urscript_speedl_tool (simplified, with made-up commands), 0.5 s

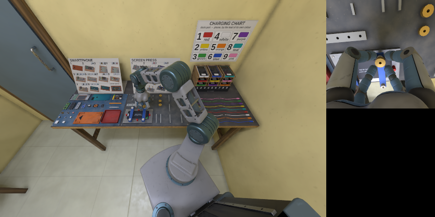R -146 649 535, 1 100 0, 65 -1 -76, 33, tips 0 -26 157, 26 0 157, 0 26 157, -26 0 158. Base. Head -27 52. Camera 718, 0 79 62, 100 0 0

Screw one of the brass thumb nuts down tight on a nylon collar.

speedl(in_tool([0.000, 0.000, 0.000, 0.00, 0.00, 0.28]), a=5)
rq_move(220)
set_thumb([0.000, 0.011, 0.000])
set_index([-0.010, 0.000, 0.000])
set_middle([0.000, -0.013, 0.001])
set_ring([0.014, 0.000, 0.001])
set_base([0.000, 0.000, 0.000])
set_head([0.00, 0.00])
